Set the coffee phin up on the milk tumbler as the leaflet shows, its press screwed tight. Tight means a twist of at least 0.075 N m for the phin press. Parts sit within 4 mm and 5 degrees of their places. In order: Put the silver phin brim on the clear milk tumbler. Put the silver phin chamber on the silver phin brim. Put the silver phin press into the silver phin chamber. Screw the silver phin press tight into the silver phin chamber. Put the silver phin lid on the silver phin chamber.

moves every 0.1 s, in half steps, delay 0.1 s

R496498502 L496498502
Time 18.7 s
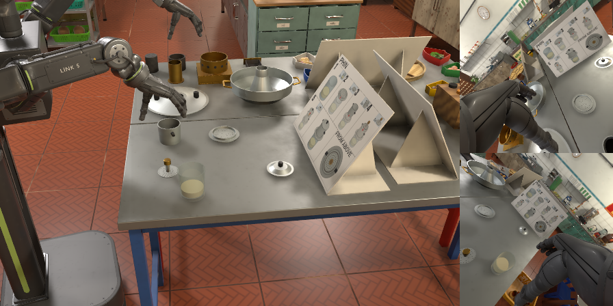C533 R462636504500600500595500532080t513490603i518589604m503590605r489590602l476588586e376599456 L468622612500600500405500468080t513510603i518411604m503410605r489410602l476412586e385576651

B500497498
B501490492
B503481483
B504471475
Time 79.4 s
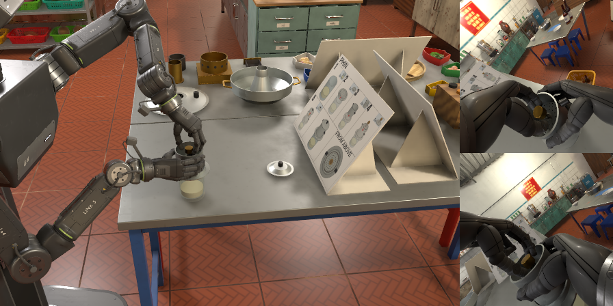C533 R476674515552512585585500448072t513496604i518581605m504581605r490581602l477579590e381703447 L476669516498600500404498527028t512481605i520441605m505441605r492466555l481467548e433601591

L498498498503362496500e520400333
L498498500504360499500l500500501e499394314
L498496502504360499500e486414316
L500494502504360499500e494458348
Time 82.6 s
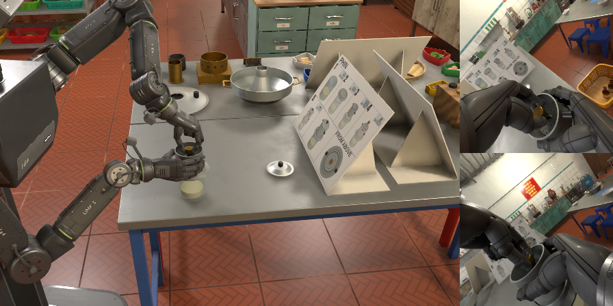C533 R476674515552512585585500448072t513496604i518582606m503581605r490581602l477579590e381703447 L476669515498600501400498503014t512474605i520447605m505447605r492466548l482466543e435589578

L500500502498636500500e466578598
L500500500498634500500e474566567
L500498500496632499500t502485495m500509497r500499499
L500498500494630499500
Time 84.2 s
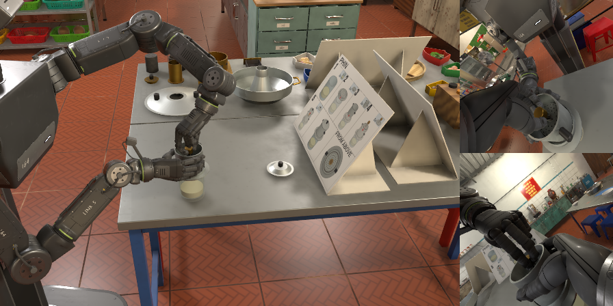C533 R476674515552512585585500448072t513496604i518581606m503581605r490580602l477578590e381704447 L476669515500600500581500559014t512475604i520448605m505448605r491464547l482465543e445608576

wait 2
L498498500500496500500t501491498i499504499m500504499
L498498500500486500500t500499500i500501500m500501500
L498498500500452498500t500501500i500499500m500499500
L498500500502414498500t500501500i500498500m500498500e469516572
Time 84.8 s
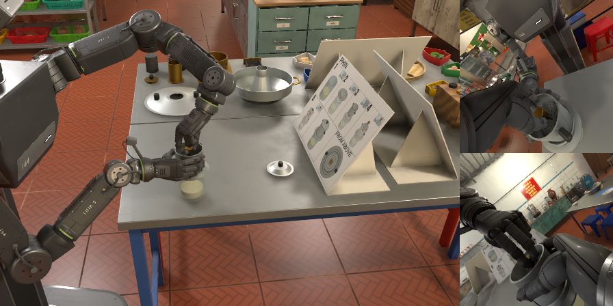C533 R476674515552512585585500448072t513496604i518581606m503581605r490580602l477578590e381704447 L476669516500600500579500561016t512476605i520447605m505447606r491464547l482465543e445607576

L498498500500384498500t500502500i500498500m500498500e456524595
L498498500498370500500t501502500i500497500m500498500
L498496500498366500500t501504500i500496500m500495499r500500501l500501502e442492580
L496496497498368500500r500500503l500501503e445474559
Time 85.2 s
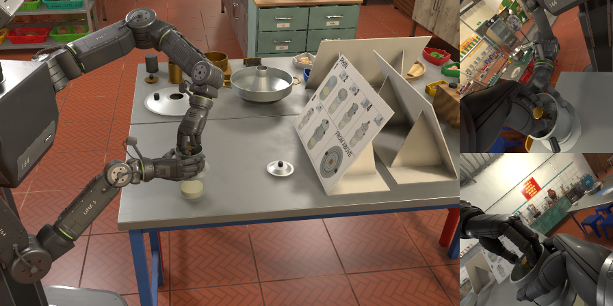C533 R476674515552512585585500448072t513496604i518581606m503581605r490580602l477578590e381703447 L476669516500600502535498594020t511478605i520444605m505445606r491464547l482465543e438609589

L497496495496374497500m500497500r500501503
L497496493496384497500r500502505l501501504e462434509
L495496495496390497500r500501503e477442493
L495496495498394498500r500500503l501501503e493474493
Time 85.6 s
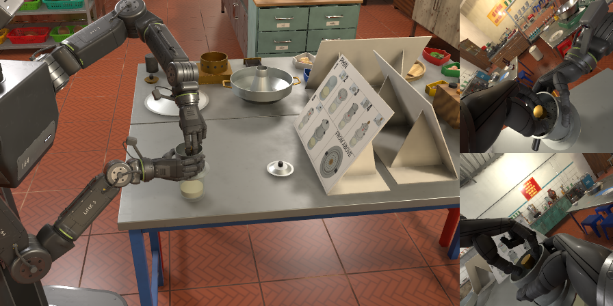C533 R476674515552512585585500448072t513496604i518581606m503581605r490580602l477578590e382703447 L476669516500600502463498593027t512481605i520441605m505441605r491465551l482467546e430602596

L497496495498392498500r500500502e510514497
L501496496499384496500e529524482
L503496496499374496500r500500501l500500501
L503496496499368496500r500500501e548478422
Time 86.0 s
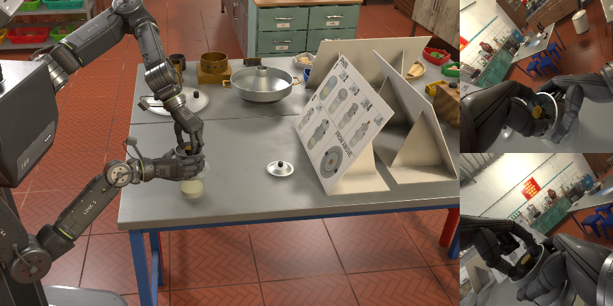C533 R476674515552512585585500448072t513496604i518581606m503581605r490580602l477578590e382703447 L475669516498600502416498554027t512481605i520441605m505441605r491466554l482468549e430601595

L501496496501366496500e546452392
L498498498503366496500e533418357
L496498497502366498500r500501501e512398332
L498498500504366499500e493394315
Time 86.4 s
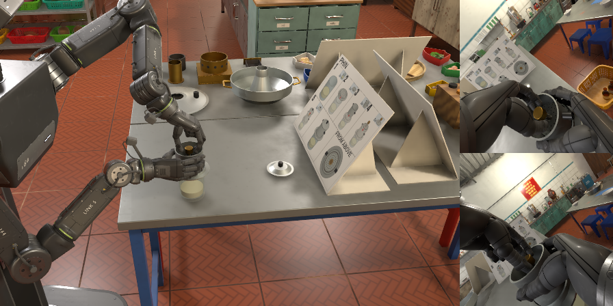C533 R476674515552512585585500448072t513496604i518581606m503581605r490580602l477578590e382703447 L476669515499600499402498482027t512481605i520441605m505441605r491466555l482468550e438595580

L498496502504364499500e483420324
L500494502504364499500
L498494500502372498500e500494387
L498498498502408498500m500498500
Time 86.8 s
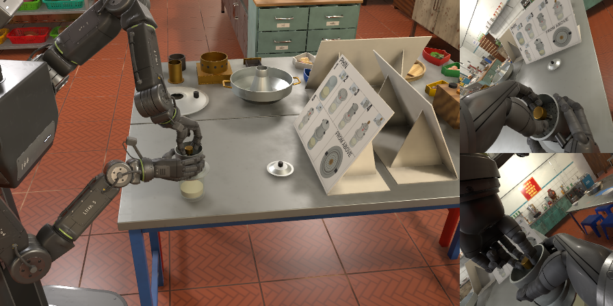C533 R476674515552512585585500448072t513496604i518581606m503581605r490580602l477578590e382703448 L476669516500600500442500419026t512481605i520441605m505442605r491466556l482468550e437581552

Lm501498500
L496498497
hold
Lm500501500
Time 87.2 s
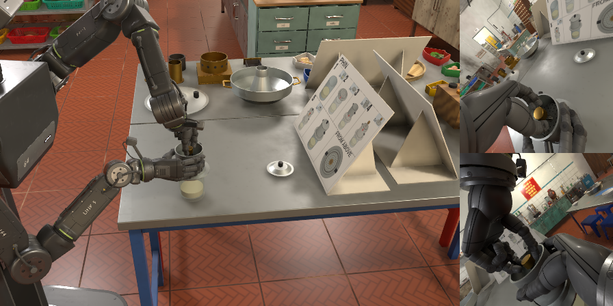C533 R476674515552512585585500448072t513496604i518581606m503581605r490580602l477578590e382703447 L476669515501600501478501402027t512481605i520441605m506440605r491466556l482468550e437581543

hold
Lt500494500i500505500m499505500
hold
Li500505500m500505500
Rt497521501i498489501m501494500r500496501 Lt500495500i500506500m500505500
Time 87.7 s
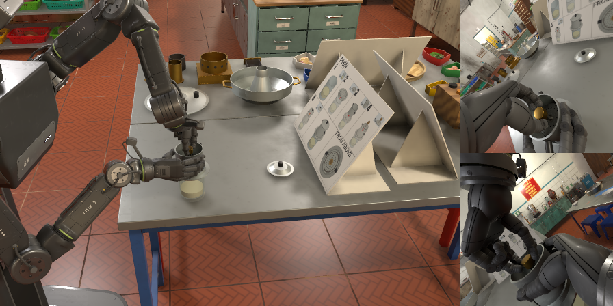C533 R476674515552512585585500448072t513496604i518581606m503581605r490580602l477578590e382703447 L476669515500600501478501402020t512477605i520445605m505444605r491466556l482468550e437581543

Lt500500499i500506500m500505500
Lt500498499i499502499m500501499
L498500500t501491497i499503498m500502498r500500499l500499499
Lt502484496i498505498m500505498r500500497l501500498
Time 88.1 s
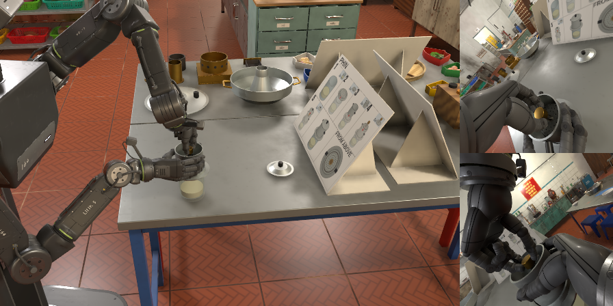C533 R476674515552512585585500448072t513496604i517581606m504581605r490580602l477578590e382703447 L476668516500600501478501402017t512477605i521448606m505447606r491466556l482468550e437581543

Lt502481494i499508497m500507497
Lt502483495l501500498
L498500502500522500500i499509497r500500498l501500498e493492505
L498500502500562502500r500500498
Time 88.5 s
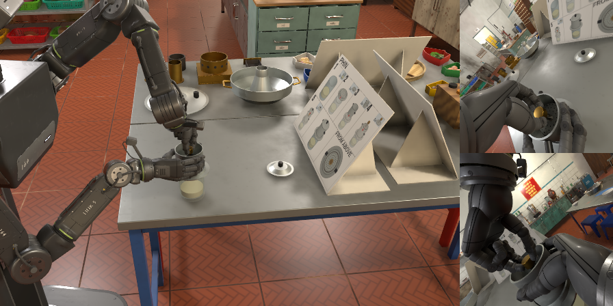C533 R476674515552512585585500448072t513496604i517581606m504581605r490580602l477578590e382703447 L476669515500600501478501402015t513475604i521447605m506447605r491466553l483467548e437581543

L498498502500600502500r500500498l500500498
L498498502500622500500e488488585
L498498500500630500500r500500498l500500498e492504612
L498500500500632500500e505540646
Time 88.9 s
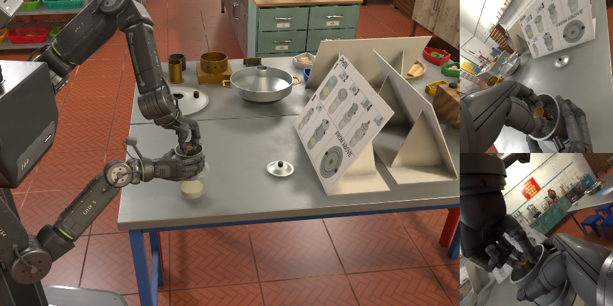C533 R476674515552512585585500448072t513496604i517581606m504581605r490580602l477578590e382703447 L476669516500600501437500422014t513475604i521448605m506448605r492467551l482467546e435578550

L496500497498632502500e509580675
L498498498498632500500r500499498l500499499e503616686
L498498500498632500500e489628674
L500498502498632498500
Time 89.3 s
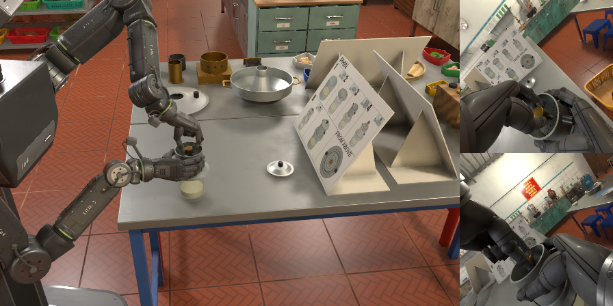C533 R476674515552512585585500448072t512496604i517581606m504581605r489580602l477578590e382703447 L476669515498600501401498486014t512474604i521448605m506447605r492467549l482467544e435588576

L500498502498632498500e464584608
Rt498521501i500490501m500494500r500497500 L498498502498632498500
L500498500496630499500e482564552
L500498500496628499500e500572530
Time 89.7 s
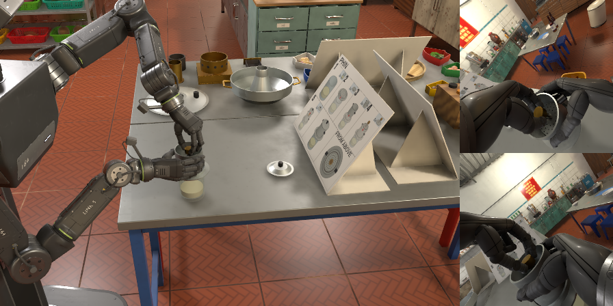C533 R476674515552512585585500448072t512496604i517581606m504581605r490580602l477578590e382703447 L475669516499600502419498558014t512474604i521447605m505447605r492466548l482466544e431603596

L502498498496628499500
L500498498496630501500
L498498498496632501500
L499498496495634503500e555538441
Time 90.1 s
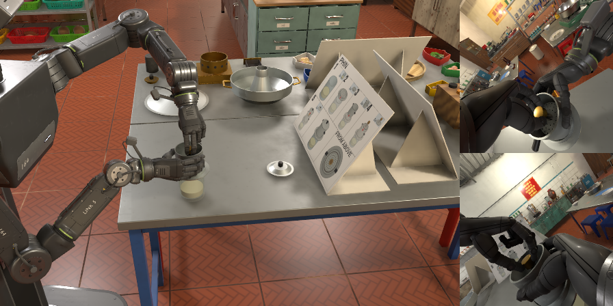C533 R476674515552512585585500448072t513496604i517581605m504581605r489580602l477578590e382703447 L476669516500600503478497598014t513474604i521447605m506447605r492466548l482466544e432614599

L497498495495630503500e557522427
L497498495497620504500e554502419
L497498495498608502500e545464412
L496498497500578502500e531452426
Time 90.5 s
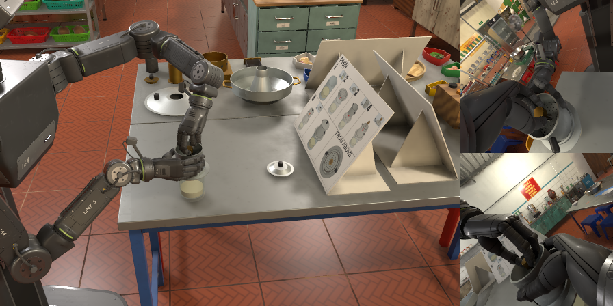C533 R476674515552512585585500448072t513496604i518581605m504581605r489580602l477578590e381703447 L476669516500600501550499587014t513474604i521447605m506447605r492466548l482466544e441619589

L496496497500544500500
hold
hold
L498498500
